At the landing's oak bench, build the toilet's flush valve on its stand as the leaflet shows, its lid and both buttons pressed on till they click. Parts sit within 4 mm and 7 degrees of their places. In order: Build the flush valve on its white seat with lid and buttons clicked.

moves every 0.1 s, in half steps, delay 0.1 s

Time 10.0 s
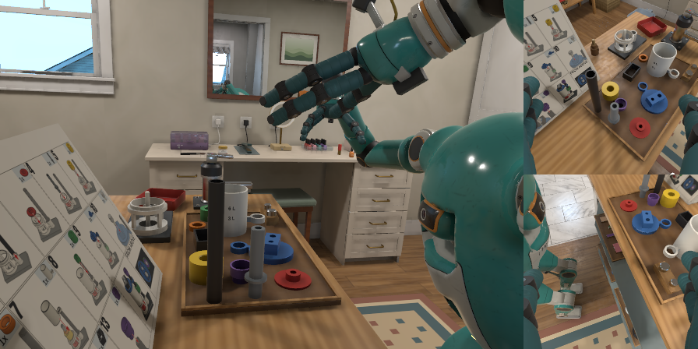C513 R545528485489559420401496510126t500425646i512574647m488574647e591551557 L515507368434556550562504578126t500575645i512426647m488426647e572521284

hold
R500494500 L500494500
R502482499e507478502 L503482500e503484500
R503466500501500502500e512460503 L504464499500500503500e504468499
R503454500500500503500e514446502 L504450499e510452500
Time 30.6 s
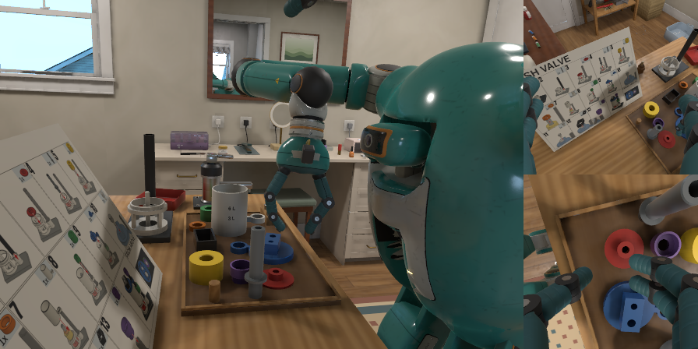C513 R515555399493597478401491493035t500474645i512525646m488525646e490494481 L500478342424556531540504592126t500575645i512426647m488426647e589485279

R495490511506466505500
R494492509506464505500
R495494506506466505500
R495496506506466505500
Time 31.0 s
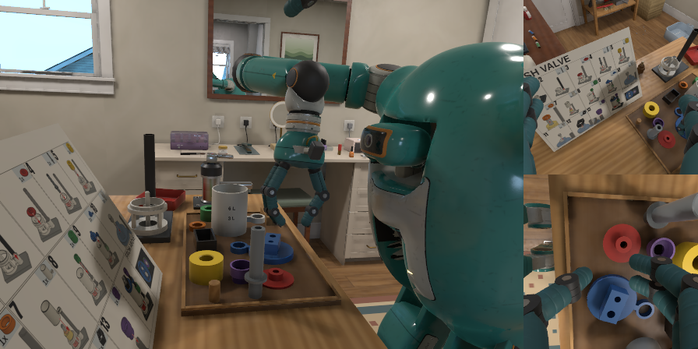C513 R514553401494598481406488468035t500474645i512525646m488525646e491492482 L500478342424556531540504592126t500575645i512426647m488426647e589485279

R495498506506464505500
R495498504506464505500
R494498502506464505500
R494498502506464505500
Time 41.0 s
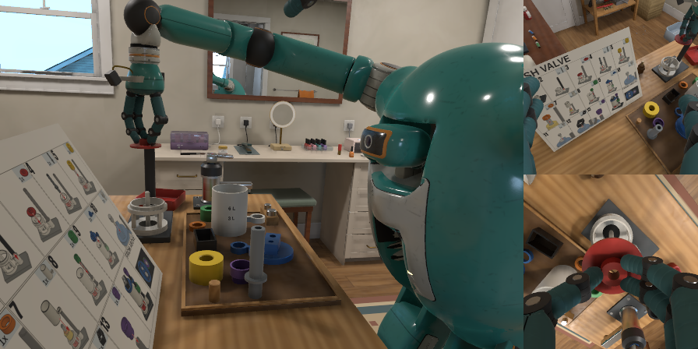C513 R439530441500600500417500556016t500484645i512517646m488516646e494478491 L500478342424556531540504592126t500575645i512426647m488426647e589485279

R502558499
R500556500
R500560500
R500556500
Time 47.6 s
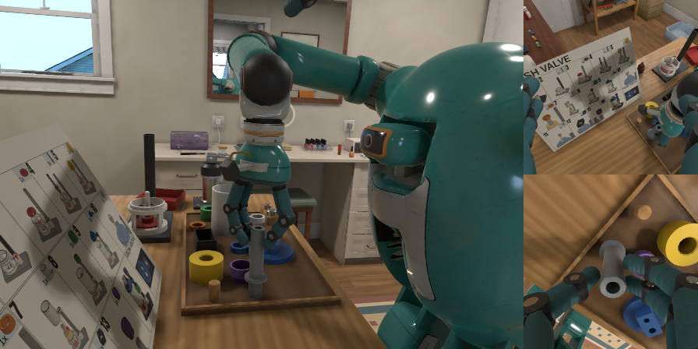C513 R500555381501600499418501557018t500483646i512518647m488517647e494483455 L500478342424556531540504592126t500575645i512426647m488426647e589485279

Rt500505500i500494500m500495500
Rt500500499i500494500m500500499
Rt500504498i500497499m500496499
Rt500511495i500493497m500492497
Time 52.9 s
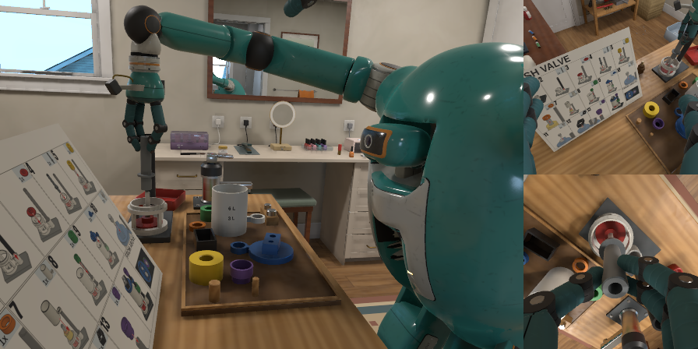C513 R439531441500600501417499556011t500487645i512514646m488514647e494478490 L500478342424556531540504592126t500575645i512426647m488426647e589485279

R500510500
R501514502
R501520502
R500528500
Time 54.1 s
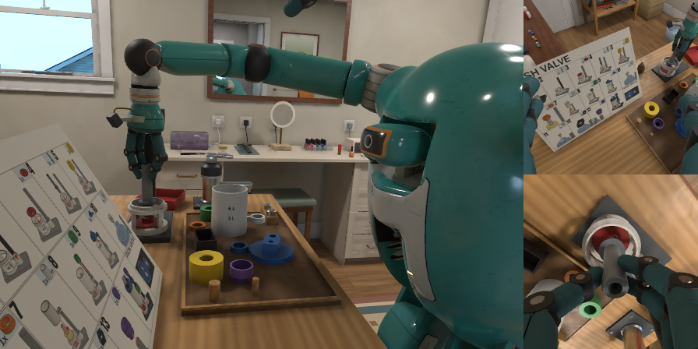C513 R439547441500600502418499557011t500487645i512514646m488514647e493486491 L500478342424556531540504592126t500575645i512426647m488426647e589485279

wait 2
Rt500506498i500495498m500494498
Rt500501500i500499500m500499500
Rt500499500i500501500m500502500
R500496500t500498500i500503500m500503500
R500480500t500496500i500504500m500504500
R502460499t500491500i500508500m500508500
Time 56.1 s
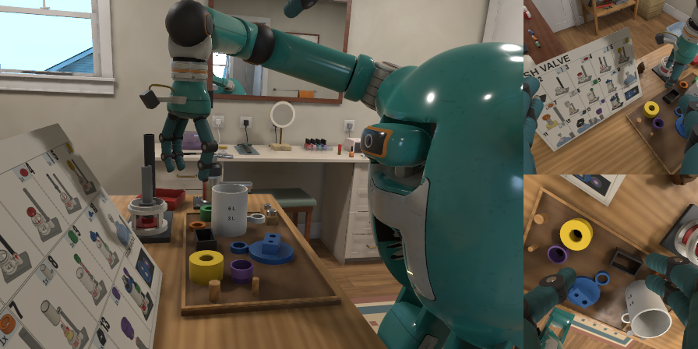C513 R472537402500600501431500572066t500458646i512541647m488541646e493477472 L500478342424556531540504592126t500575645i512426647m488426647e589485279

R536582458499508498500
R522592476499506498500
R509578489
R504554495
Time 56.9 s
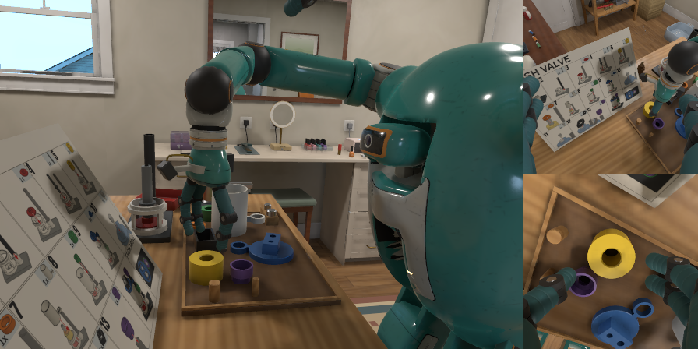C513 R479560393501600500435501576066t500458646i512541647m488541646e491487466 L500478342424556531540504592126t500575645i512426647m488426647e589485279

R497520500
R497538500
R500550500
R500546500
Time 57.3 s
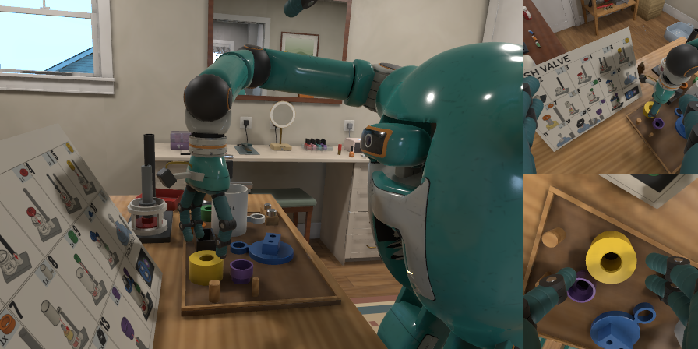C513 R478565393501600500435501576066t500458646i512541647m488541646e491492466 L500478342424556531540504592126t500575645i512426647m488426647e589485279

R500536500
R500524500
hold
R500504500
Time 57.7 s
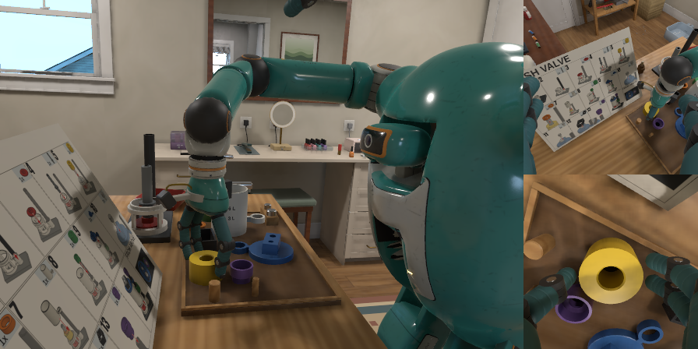C513 R479572393501600500435501576066t500458646i512541647m488541646e491495465 L500478342424556531540504592126t500575645i512426647m488426647e589485279

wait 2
Rt500504500i500496500m500496500
Rt500505500i500495500m500495500
Ri500495500m500495500
Rt500505500i500495500m500495500
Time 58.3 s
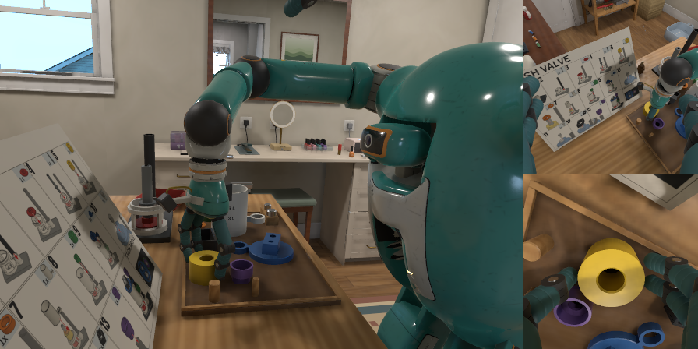C513 R478572393501600500435501576059t500462646i512537647m488538646e491495465 L500478342424556531540504592126t500575645i512426647m488426647e589485279

Rt500505500i500495500m500495500
Rt500506500i500495500m500495500
Rt500502500i500495500m500495500
Rt500504499i500497499m500498500
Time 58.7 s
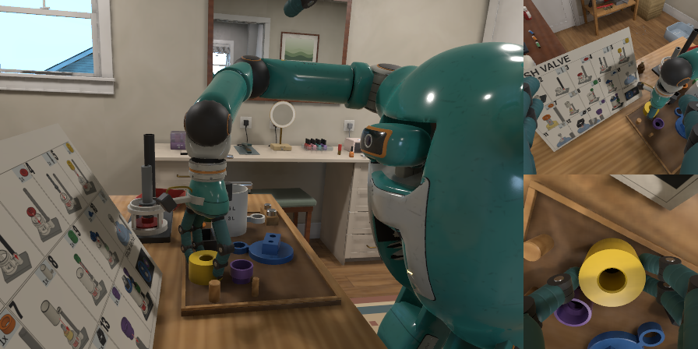C513 R478572393501600500435501576051t500466646i512533647m488533647e491495465 L500478342424556531540504592126t500575645i512426647m488426647e589485279

Rt500511497i500493498m500494499
Rt500518495i500488497m500489497
R500496500t500519495i500486497m500487497
R500480500i500485497m500486497
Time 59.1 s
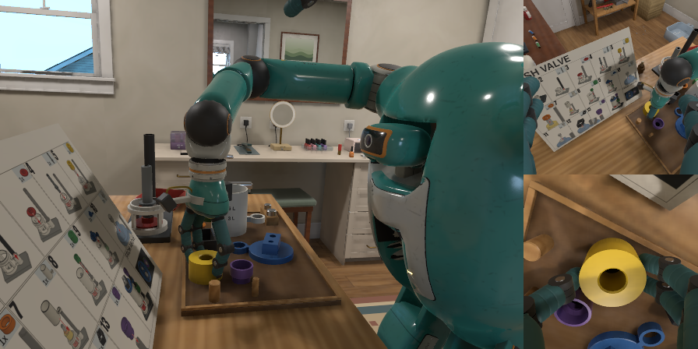C513 R478572393501600500435501576048t500468645i512532646m488532646e491495465 L500478342424556531540504592126t500575645i512426647m488426647e589485279

R500456500
R498430501
R498412504e504446509
R496398505e507440510
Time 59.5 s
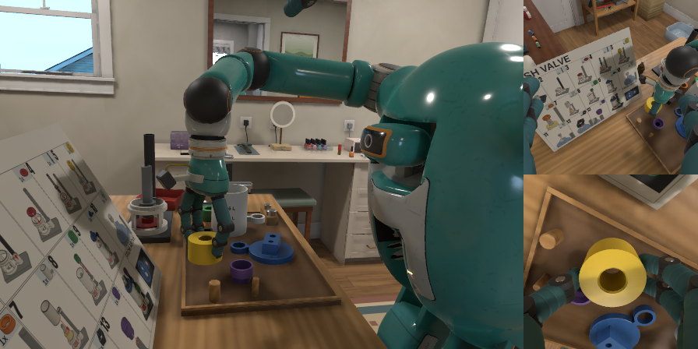C513 R478558394500600499435501576048t500468645i512532646m488532646e491487467 L500478342424556531540504592126t500575645i512426647m488426647e589485279

R492394509500498500500e509444513
R486392515500496500500e510448517
R481396524502494499500e510450520
R470404537502492499500e509458526
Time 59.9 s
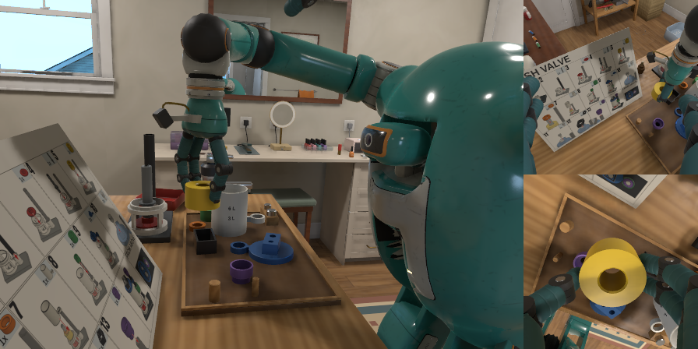C513 R476535397500600499433501574048t500468645i512532646m488532646e493475470 L500478342424556531540504592126t500575645i512426647m488426647e589485279

R458414548500492500500e509466533
R447428559500492500500e508476538
R439448569500490500500e506486542
R434466576500490500500e502494540
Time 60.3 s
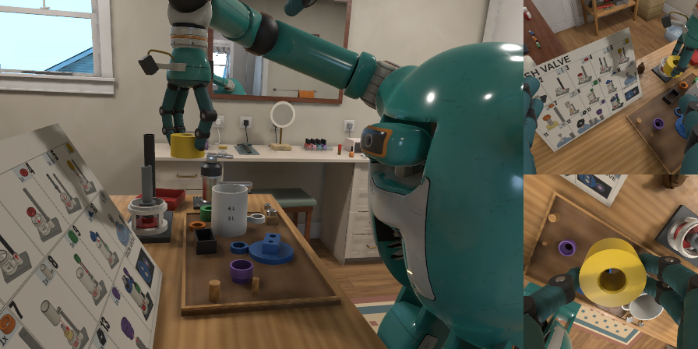C513 R465520410501600499428501569048t500468645i512532646m488532646e495470479 L500478342424556531540504592126t500575645i512426647m488426647e589485279

R429474579500490500500e503498538
R429486582502488499500e503506535
R429492582501488502500e501506529
R429500582501488502500e501510524
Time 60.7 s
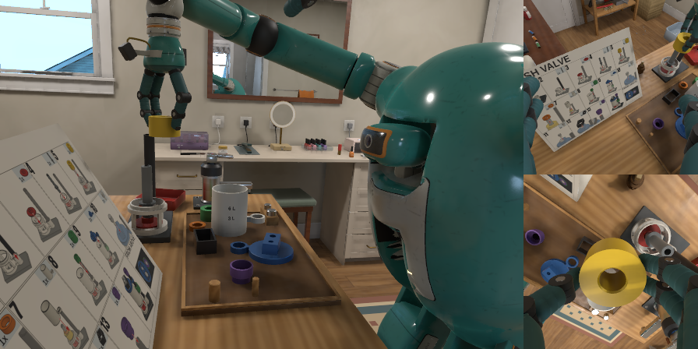C513 R448516430501600499422501562048t500468645i512532646m488532646e496471486 L500478342424556531540504592126t500575645i512426647m488426647e589485279

R434506576500488500500e499512516
R451510555500490500500
R469516535501492502500
R486514515
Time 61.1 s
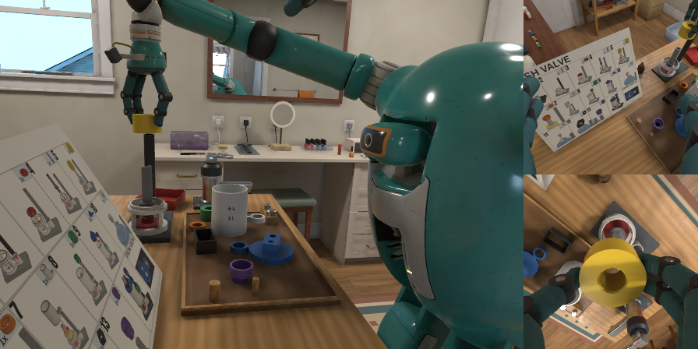C513 R440518440501600498418502557048t500468645i512532646m488532646e495473489 L500478342424556531540504592126t500575645i512426647m488426647e589485279

R496504505
hold
hold
R500518500501500502500
R498538501503500500500
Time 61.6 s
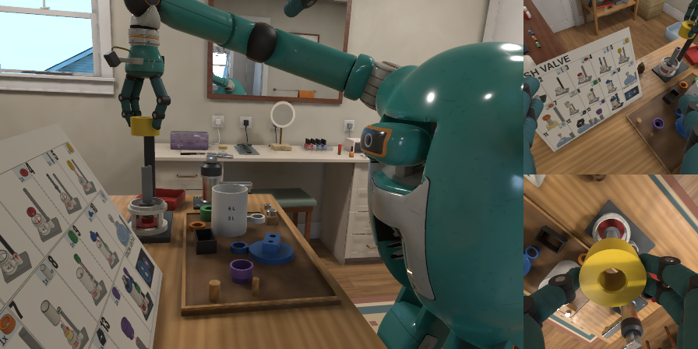C513 R439519441500600499417501556048t500468645i512532646m488532646e495474489 L500478342424556531540504592126t500575645i512426647m488426647e589485279

R498552501
R500554500
R500552500
R500546500
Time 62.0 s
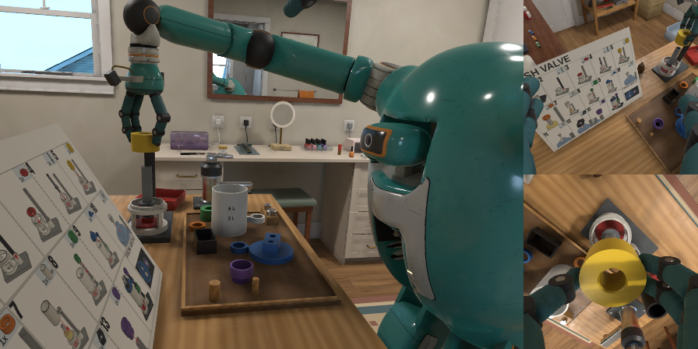C513 R439530441500600500418500557048t500468645i512532646m488532646e494480491 L500478342424556531540504592126t500575645i512426647m488426647e589485279

R502532499
R500520500
R500518500
R500524500
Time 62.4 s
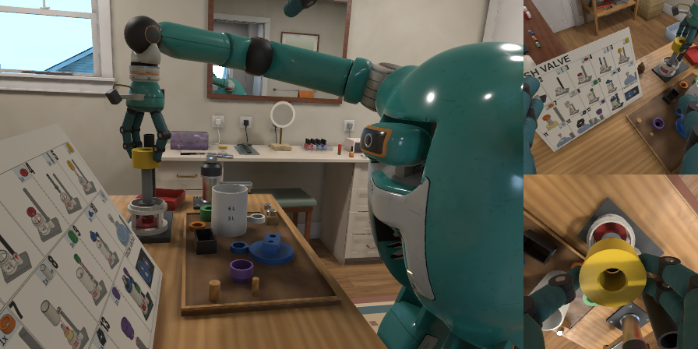C513 R439536441500600500418500557048t500468645i512532646m488532646e494482492 L500478342424556531540504592126t500575645i512426647m488426647e589485279

R500536500
R500544500e498514504
R500550500e498516504
R500548500
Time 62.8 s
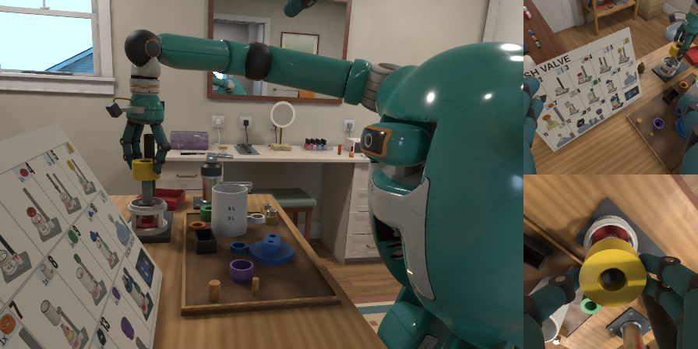C513 R439545441500600500418500557048t500468645i512532646m488532646e493486492 L500478342424556531540504592126t500575645i512426647m488426647e589485279

R500546500
R500540500
R500530500
R500518500
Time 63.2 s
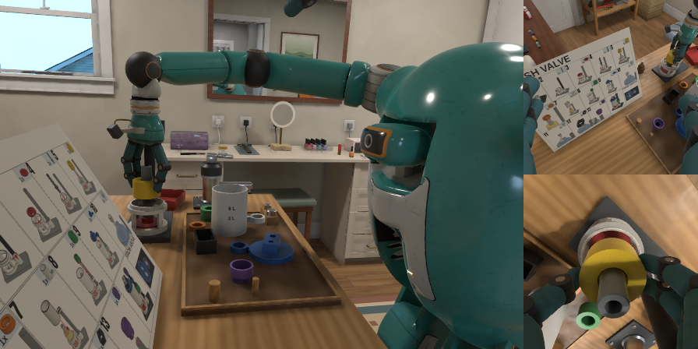C513 R439554441500600500418500557048t500468645i512532646m488532646e492490492 L500478342424556531540504592126t500575645i512426647m488426647e589485279

R500508500
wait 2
Rt500513497i500489498m500489498
Rt500505499i500496499m500496499
Rt500499500i500501500m500501500
R500496500t500498500i500502500m500502500
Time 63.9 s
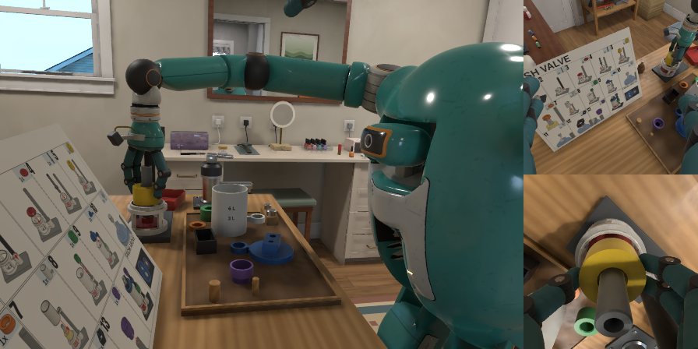C513 R438556441500600500418500557050t500466645i512533646m488533646e492491492 L500478342424556531540504592126t500575645i512426647m488426647e589485279

R500480500t500497500i500503500m500503500
R500460500i500503500m500503500
R501440504500494500500i500502500
R502430506500486497500t500499500m500501500
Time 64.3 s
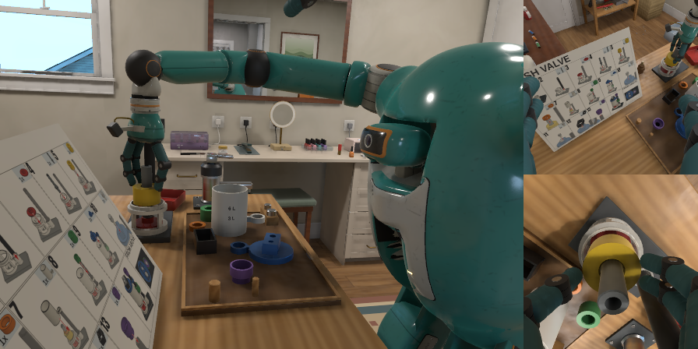C513 R439548441500600500417500555055t500464645i512536646m488536646e493487493 L500478342424556531540504592126t500575645i512426647m488426647e589485279

R503436510500476497500t500499500
R504448512502466496500e506472501
R508462514501464494500e504478502
R508468514501464494500e505482504
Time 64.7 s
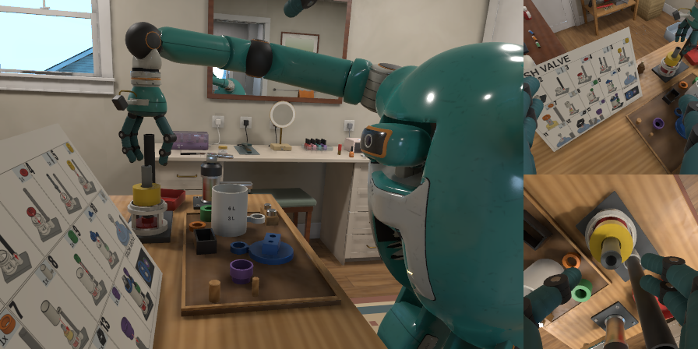C513 R440536444503600501406502535056t500463645i512536646m488536646e494482493 L500478342424556531540504592126t500575645i512426647m488426647e589485279

R508476514499464496500e505490506
R509482513499464496500
R511486515501462494500
R512488513501464494500
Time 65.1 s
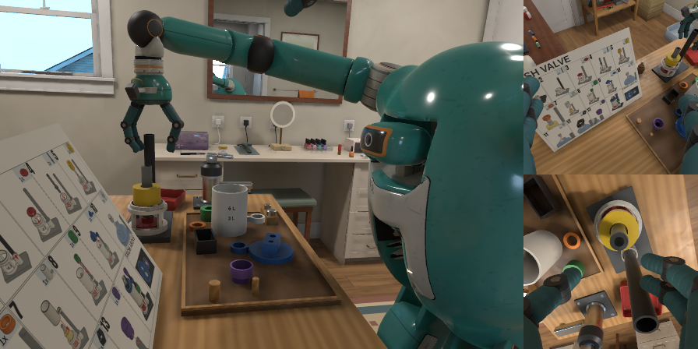C513 R442532447506600502400506508056t500463645i512536646m488536646e495480495 L500478342424556531540504592126t500575645i512426647m488426647e589485279

R511488512499464496500
R513490511498464494500
R513494511498464494500
R513494508498464494500
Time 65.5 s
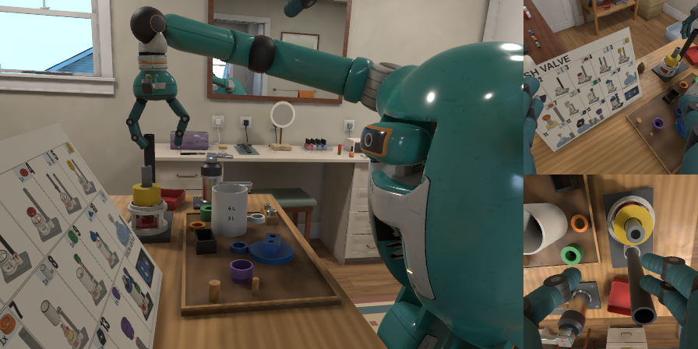C513 R445530449509600502402509481056t500463645i512536646m488536646e496480497 L500478342424556531540504592126t500575645i512426647m488426647e589485279

R513496508498464494500
R515498507498464494500
R515498507498464494500
R515498507496464495500
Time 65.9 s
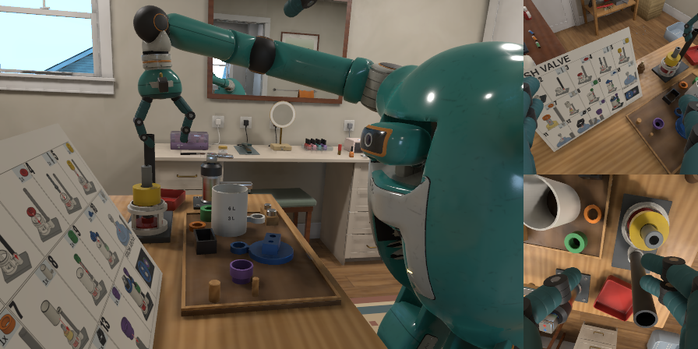C513 R448529451512599503411512455056t500463645i512536646m488536646e496480499 L500478342424556531540504592126t500575645i512426647m488426647e589485279

R515500504496464495500e501496509
R515502504498464494500e502496506
R516502501498464494500
R516502501495464494500
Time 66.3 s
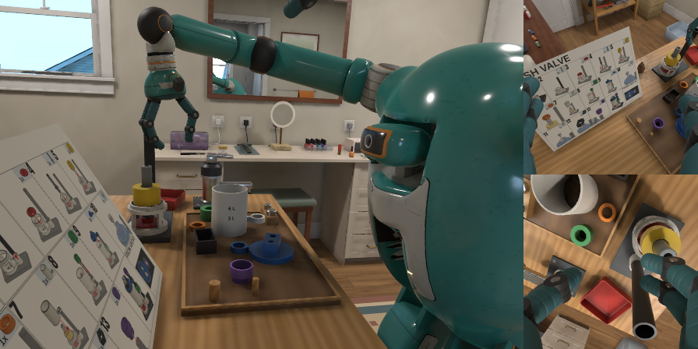C513 R451529451514599505427513433056t500463645i512536646m488536646e496480501 L500478342424556531540504592126t500575645i512426647m488426647e589485279

R516508501495464494500
R516508501495464494500
R514508499495464494500
R516510498495466494500
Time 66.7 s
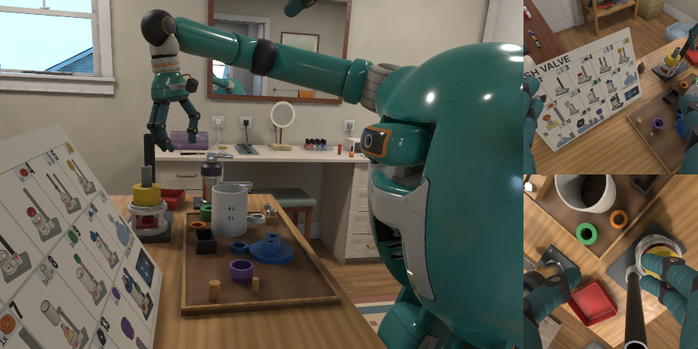C513 R455531452517598505449513415056t500463645i512536646m488536646e497482502 L500478342424556531540504592126t500575645i512426647m488426647e589485279

R518512497495466494500
R516514495495464494500
R515518494495464494500
R515520494494464492500e500506500
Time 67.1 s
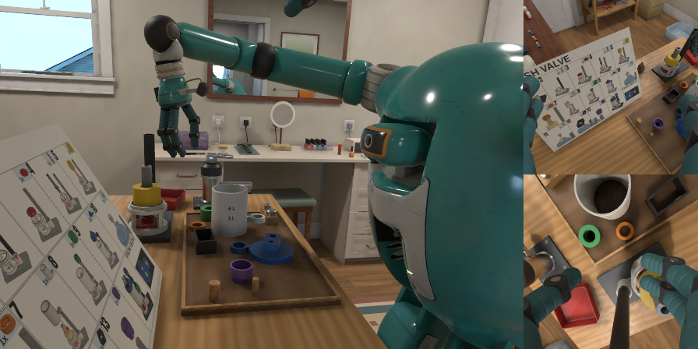C513 R458534451520598506474512404056t500463645i512536646m488536646e496484502 L500478342424556531540504592126t500575645i512426647m488426647e589485279

R515524494492464493500
R514528492492464493500
R514538492492466493500
R513542491492466493500
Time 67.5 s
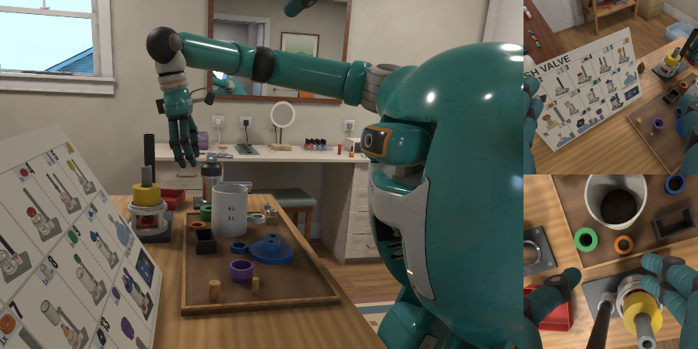C513 R462540449523597507501507400056t500463645i512536646m488536646e496487502 L500478342424556531540504592126t500575645i512426647m488426647e589485279

R512554489492466493500
R512568489492466493500
R508582491494470495500
R505588494496476495500
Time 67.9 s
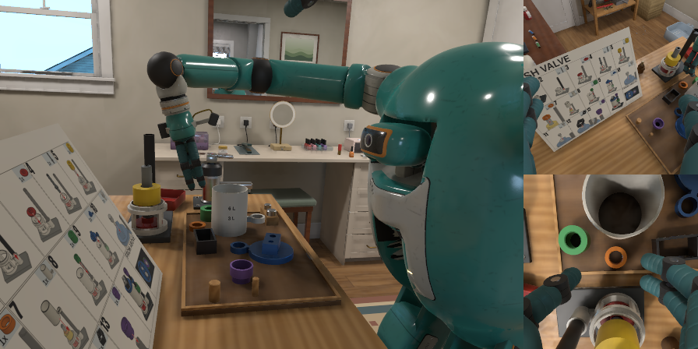C513 R464554447526596508525501403056t500463645i512536646m488536646e495495501 L500478342424556531540504592126t500575645i512426647m488426647e589485279

R504574495498488497500e497532492
R502550499
R500524500
hold
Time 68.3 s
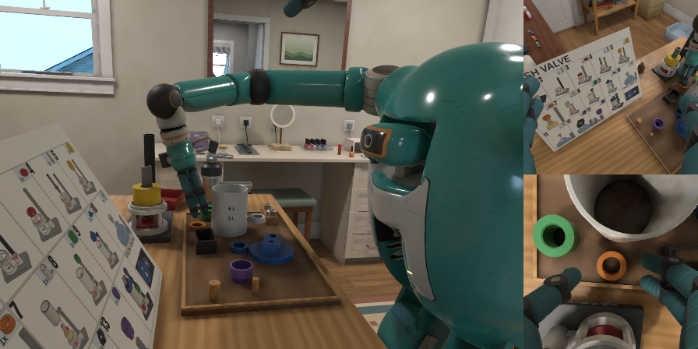C513 R464566446527596508530499405056t500463645i512536646m488536646e494501500 L500478342424556531540504592126t500575645i512426647m488426647e589485279

hold
R500502500498500507500t500504500i500496500m500496500
R501506502495500514500t500503500i500498500m500498500
R504508502493500518500t500509498i500493499m500494499
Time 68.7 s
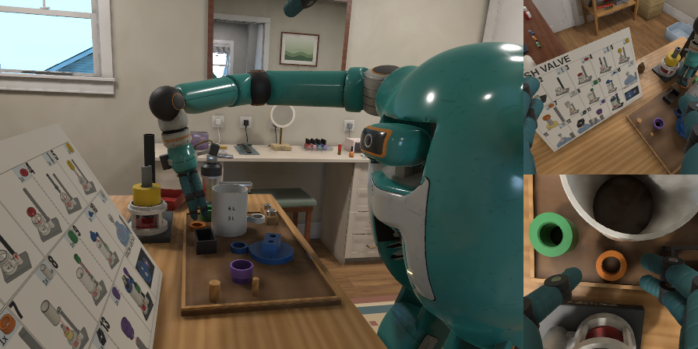C513 R464567446522597507530500405052t500465645i512534647m488534646e495501502 L500478342424556531540504592126t500575645i512426647m488426647e589485279

R504510502493500520500t500502500i500499500m500499500
R501512502492500523500t500507499i500494499m500494499
R501516502492500523500t500498501i500500501m500500501
R503524500493500518500
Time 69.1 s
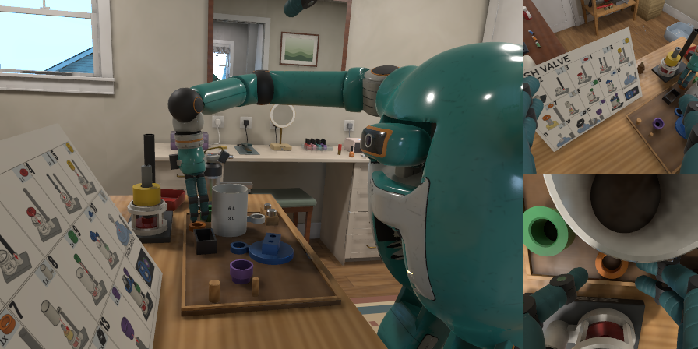C513 R464569447506600501530500405042t500471645i512530646m488530646e498501510 L500478342424556531540504592126t500575645i512426647m488426647e589485279

R503530500495500511500
R503530500498500507500
R500522500
R500512500
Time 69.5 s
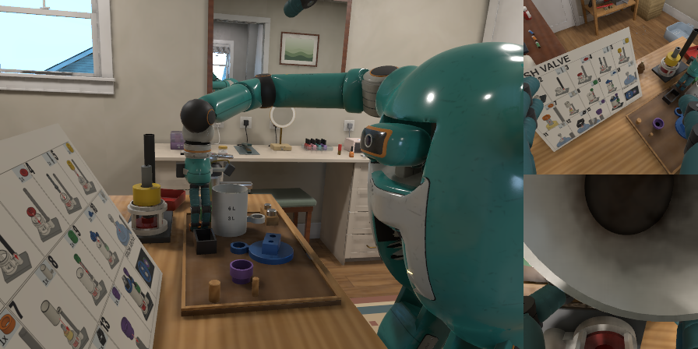C513 R464575447500600499530500405047t500468645i512532647m488532647e499503512 L500478342424556531540504592126t500575645i512426647m488426647e589485279

hold
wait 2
Rt500505500i500494500m500495500
hold
Rt500505500i500494500m500495500
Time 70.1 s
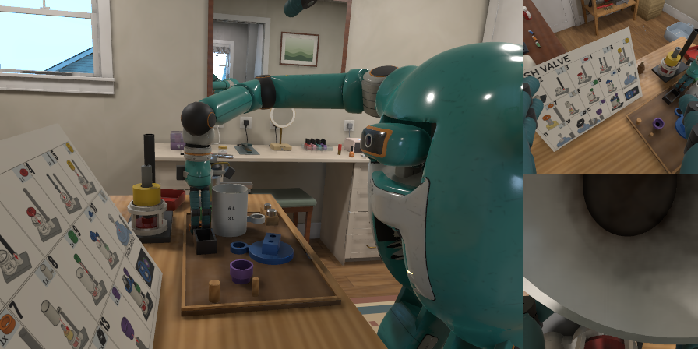C513 R464576447500600499530500405040t500471645i512528647m488529647e499503512 L500478342424556531540504592126t500575645i512426647m488426647e589485279

Rt500505500i500494500m500495500
Rt500505500i500494500m500495500
Rt500505500i500494500m500495500
Rt500499500i500499499m500495500
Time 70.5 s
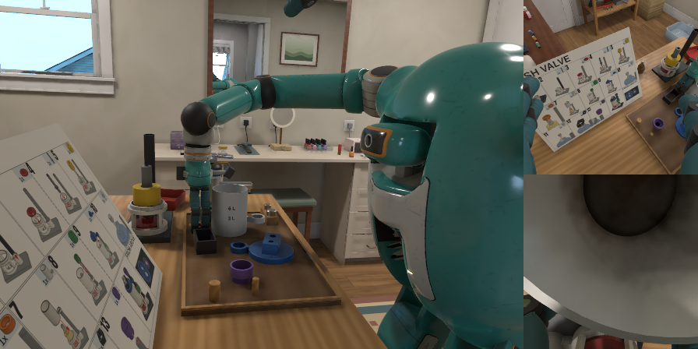C513 R464576447500600499530500405032t500475646i512523648m488524647e499503512 L500478342424556531540504592126t500575645i512426647m488426647e589485279

Rt500503499i500496498m500498499
Rt500511497i500491497m500493498
Rt500518494i500487496m500490496
R500490500t500514495i500490497m500492497
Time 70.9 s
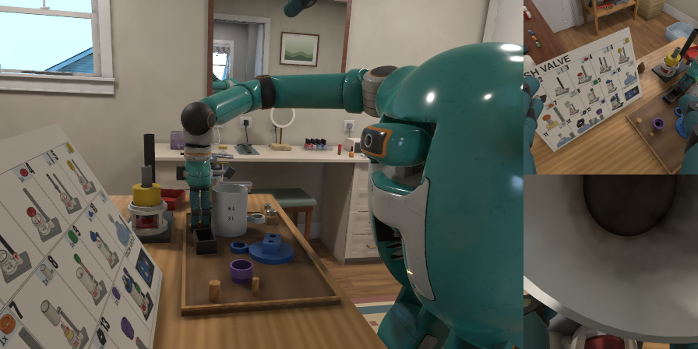C513 R464576447500600499530500405029t500476645i512522647m488522646e499503512 L500478342424556531540504592126t500575645i512426647m488426647e589485279

R500472500i500489497
R498448497500504500500t500512496
R498432494500514500500e499462498
R496428491500524500500e498460494
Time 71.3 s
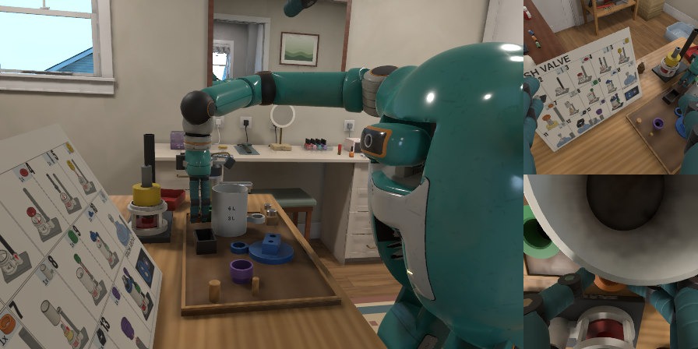C513 R464566446500600499526499403029t500477645i512523647m488522646e499498512 L500478342424556531540504592126t500575645i512426647m488426647e589485279

R495436489500532500500e496468491
R494448485500536500500
R492458486500536500500
R491460484500536500500
